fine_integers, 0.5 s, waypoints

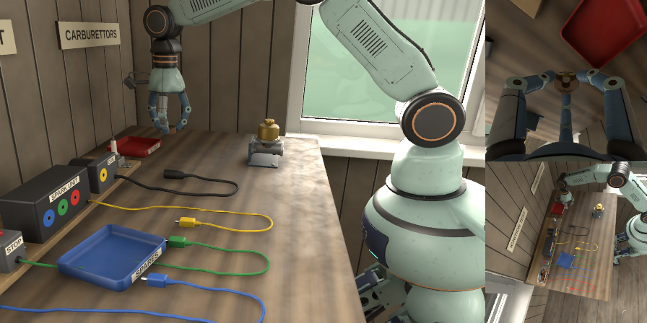R 545 -168 76, 0 0 -100, -5 -100 0, 38, tips 0 -27 146, 24 14 146, -23 13 147. Base. Camera 403 728 325, -6 -93 -36, -100 5 4
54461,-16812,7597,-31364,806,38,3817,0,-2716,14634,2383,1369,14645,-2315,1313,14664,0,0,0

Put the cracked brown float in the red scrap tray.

61495,-18134,6826,-31188,-3437,-43,2328,0,-2244,14467,1790,966,14445,-1714,922,14464,-8,-4,-3
